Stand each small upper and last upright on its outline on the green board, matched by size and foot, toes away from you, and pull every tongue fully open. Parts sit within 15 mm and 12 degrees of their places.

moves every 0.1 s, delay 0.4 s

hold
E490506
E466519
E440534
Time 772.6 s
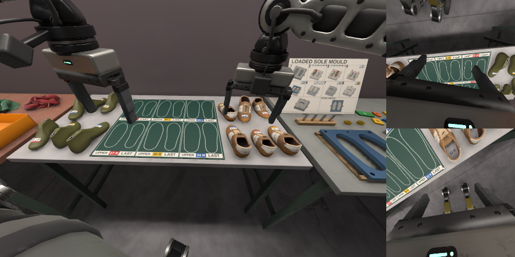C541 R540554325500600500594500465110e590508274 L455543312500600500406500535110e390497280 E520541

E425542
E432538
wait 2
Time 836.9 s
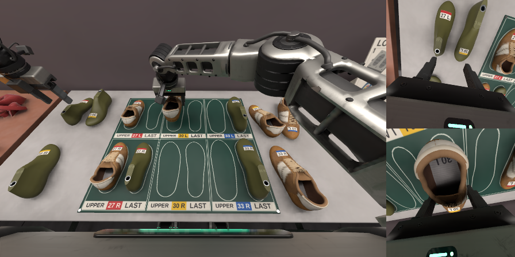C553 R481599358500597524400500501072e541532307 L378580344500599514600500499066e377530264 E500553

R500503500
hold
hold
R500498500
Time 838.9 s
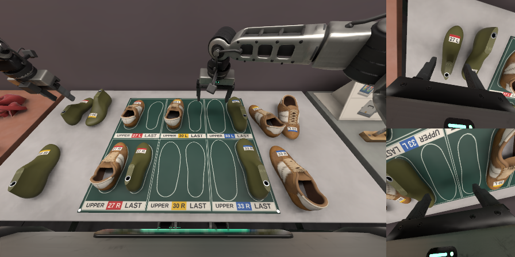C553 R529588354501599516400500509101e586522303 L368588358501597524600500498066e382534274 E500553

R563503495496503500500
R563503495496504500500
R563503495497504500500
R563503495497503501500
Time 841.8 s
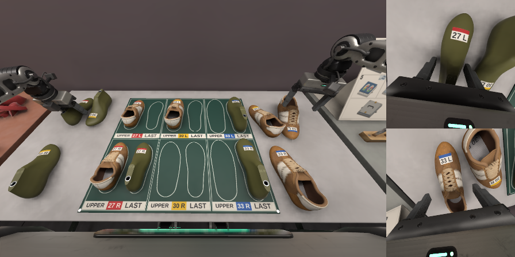C553 R609591347500600500403500523101e619525276 L368609357500597524600501498050e384542275 E500553

L501482500
R500500500 L505469500
L512460499
L528457499
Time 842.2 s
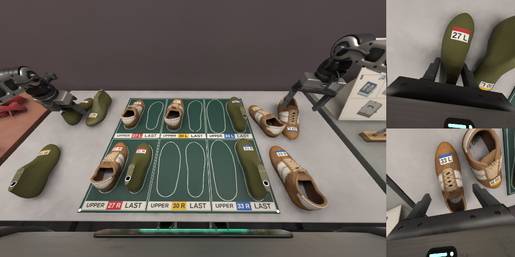C553 R609591347500600500403500523101e619525276 L368608357500597524600500498050e384541275 E500553

L544459498
L554467497
L559478497
L562489497500500500500
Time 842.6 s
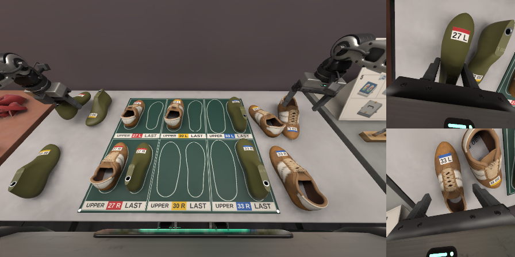C553 R609591347500600500403500523101e619525276 L372595357500597524600500498050e382536272 E500553

L562497497e507497513
L561502497
L561506497
L561511497
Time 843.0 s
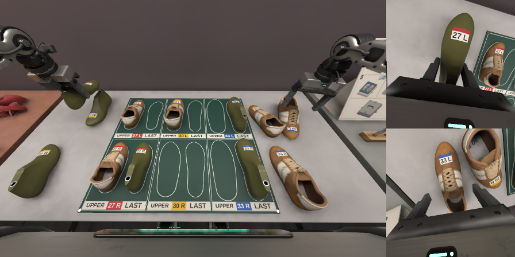C553 R609591347500600500403500523101e619525276 L396582356500597524600500498050e382533273 E500553

L561515497
L559517497
L555518497
L544517498
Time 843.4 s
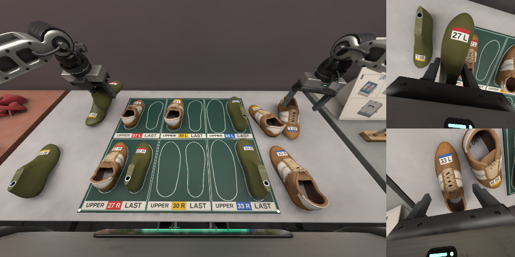C553 R609591347500600500403500523101e619525276 L423584354500597524600501498050e387534281 E500553

L533516498
L520512499
L509508499500499500500
L503503500
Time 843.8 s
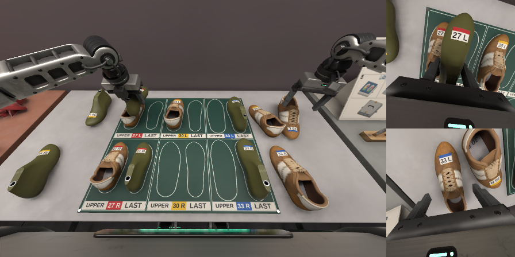C553 R609591347500600500403500523101e619525276 L448592353500597524600501498050e397539291 E500553

hold
hold
hold
R500509500500499500500 L499504500
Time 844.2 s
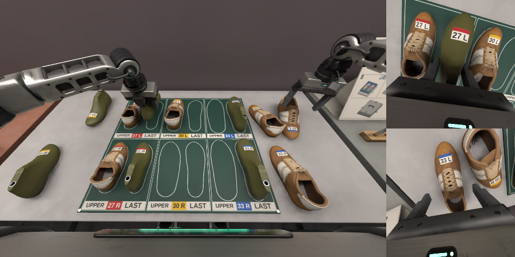C553 R609591347500600500403500523101e619525276 L456597353500597524600501499050e401541293 E500553

R500519500 L499510499501501499500
R500527499500499499500 L499516499
R500530500 L500518500
R500528500 L501517500
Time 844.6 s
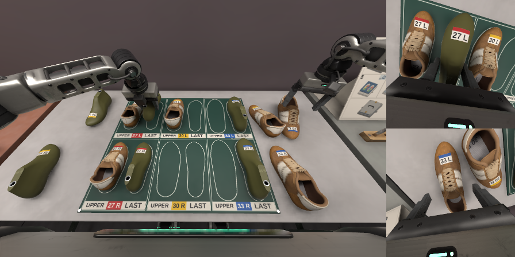C553 R609592347500600500403500523101e619525277 L456597353500597524600500499050e401541293 E500553

R501524500 L500514500
R500516500 L500508500
R500508500501500500472 L500504500500500500513
R500503500 L500502500
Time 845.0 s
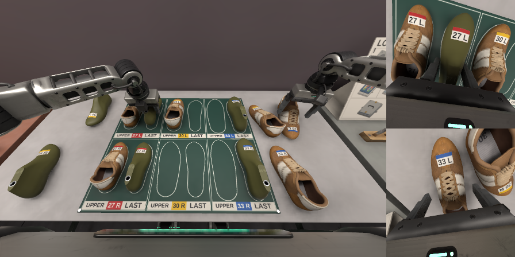C553 R609606347501600500402501522101e617530278 L456606352501597524600500499050e401544292 E500553

hold
hold
R500499499
R500493499 L500496499e499494501
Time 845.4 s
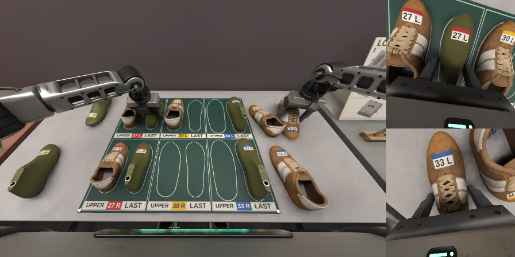C553 R609609347501600501402500522076e617532279 L456608353501597525600500498063e401546292 E500553

R499484500500498500500 L500490499
R493472502500491500500 L500483500
R486463502500484500500 L500479500
R479459503500475500500e498482502 L499475500
R474461503499468500500 L497473501
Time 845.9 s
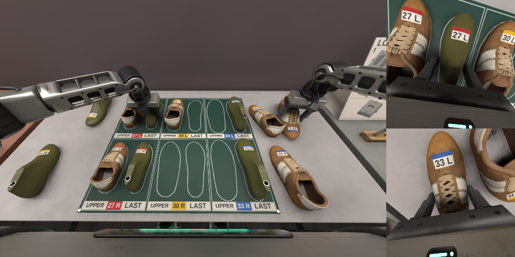C553 R609607347501600500402501522076e618530278 L456607352501597525600500499063e401544293 E500553

R470470503499465500500 L491475503
R469480503500464501500 L482478505499500500507
R470489504500464501500 L471483507
R470497504500464500500 L464489508498500500500
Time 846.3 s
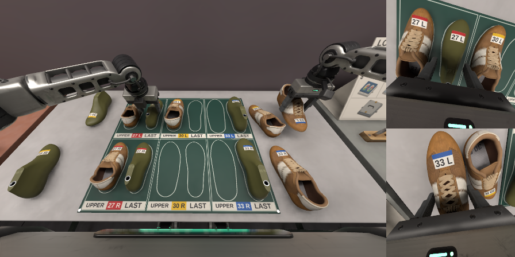C553 R601591348501600501400501491076e617523279 L456596353501597525600500499063e400539293 E500553

R470500503500464500500 L459495510
R471500504500464500500 L459499510498500500500
R471500504500464500500 L459501509
R470500503500464500500e487497513 L459502510499500500500
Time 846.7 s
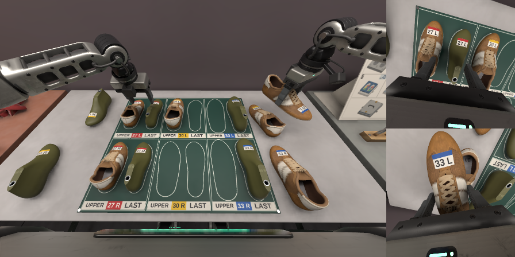C553 R588583349500600500420500440076e613522283 L446588355501597524600500499070e395536289 E500553

R470500503500464500500 L459501510498500500500
R470500504500464501500 L459501510
R471500504500464501500 L459501510499500501500
R470499503500464500500 L460501510499500501500
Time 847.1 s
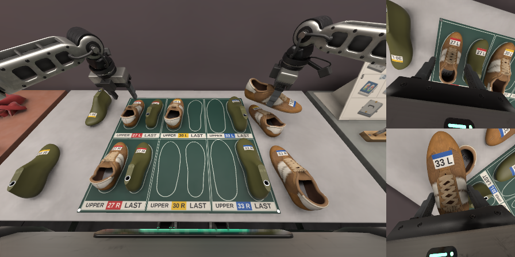C553 R575583351500600500464500407076e608522288 L428587359501598521600499498070e391535285 E500553

R470500503500465500500 L461500509499500500500
R471500504500465500500 L464500509499500500500
R471500504500464500500 L471500507499500500500
R470501503500464500500 L478500505499500501500
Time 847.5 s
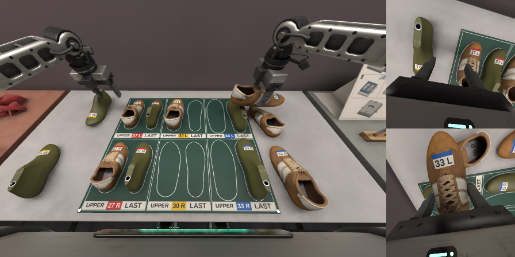C553 R562584353499600500519500402076e602522294 L409588364501598518600500498070e390535284 E500553

R470504503500464500500e480501511 L486500503
R470508503500464501500e479503511 L493500502
R472514503500465501500e479506510 L497501501500500500500
R474519503500467500500
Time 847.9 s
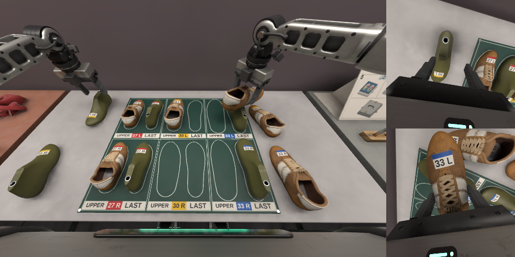C553 R547584354500600500573500431076e593523300 L394588368501599516600499498070e392535287 E500553

R478519503501474500500
R484519502501481500500
R491516501500488500500
R496511501500494500500
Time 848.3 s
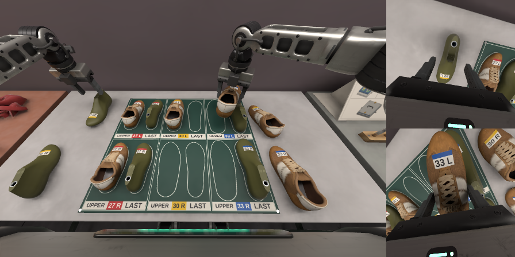C553 R535589356499600499596500472076e584526304 L392589368501599516600500498070e393535287 E500553

R498505500
hold
R500499500500500500500
hold
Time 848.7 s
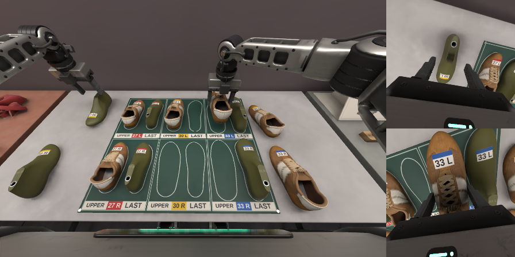C553 R529597356500600500600500498076e579530306 L392588368501599516600500498070e393535287 E500553

R500500500 L500502500
R500505500 L501510500
R501511501 L502520500
R501516501 L501529500
R500519500 L500534500
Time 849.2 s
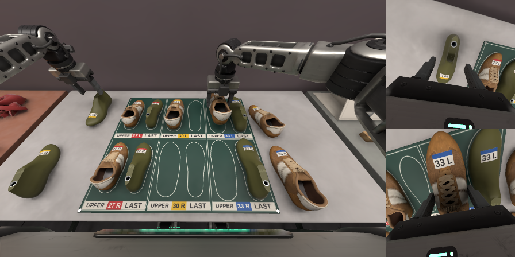C553 R529597356500600500600500499076e579530306 L392589368501599516600500498070e393535287 E500553

R500518500 L500532500
R500514500 L500526500
R500509500 L500517500
R500505500500500500519 L500509500500500500460
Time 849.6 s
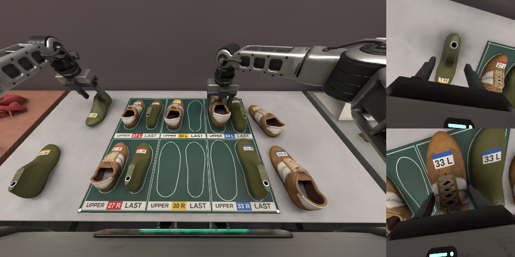C553 R529603357500600500600500499076e578533306 L392599368501599516600500498070e394540288 E500553

R500502500 L500504500500500500460
L500501500500500500460
L500501500500500500490
R500499500 L501500500500500500490
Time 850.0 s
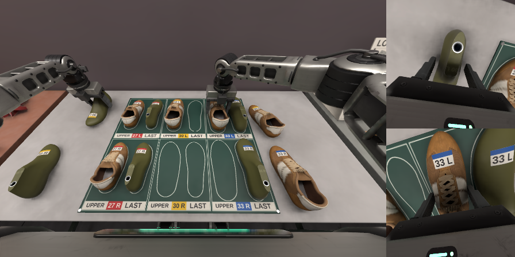C553 R529608357500600500600500499076e577536306 L392609368501599516600500498069e396543288 E500553

R500495500 L504491499500503500490
R500490500 L510479499500508500500
R500483499 L522464498500517500500
R500477499 L536457495500527500500
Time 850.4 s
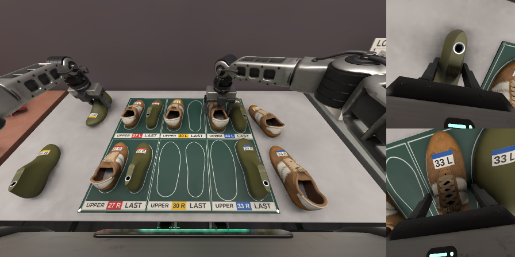C553 R529609357500600500600500499095e577536306 L392609368501599516600500498053e396543288 E500553

R501472500 L544462494500534500500
R502470500500499500500 L548472493500537500500
R509472499 L550485493499539500500
R518475496500498500500 L550494493499539500500
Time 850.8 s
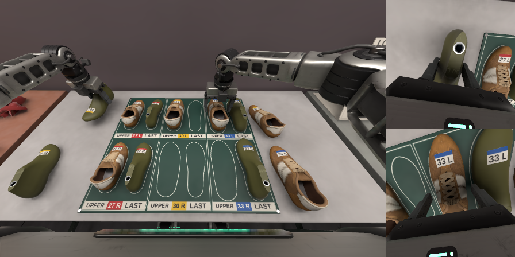C553 R529602357500600500600500499095e579532306 L402596367504599515596500473053e393538287 E500553

R527482494500497500500 L550499492500538499500e511498511
R534488493500496500500 L548499492500538499500
R538496493500495500500 L548498492500538500500
R539501493500495500500 L549499492500539500500
